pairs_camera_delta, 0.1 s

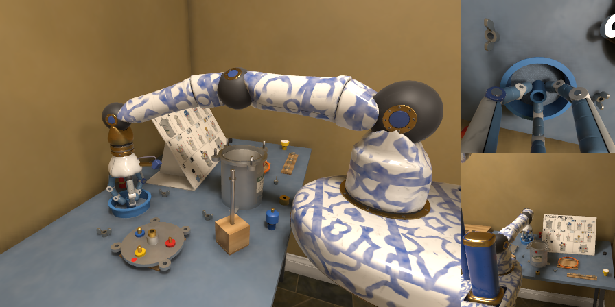R -298 138 783, -1 93 37, -48 32 -82, 25, tips 0 -20 147, 18 11 147, -18 11 146. Base. Camera 453, 0 -93 -38

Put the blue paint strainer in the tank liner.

grip=-18 thumb thumb_x=+0 thumb_y=+2 thumb_z=+0 index index_x=-1 index_y=-1 index_z=+0 middle middle_x=+4 middle_y=-2 middle_z=+0 | base forward=+0 left=+0 turn_left=+0.0
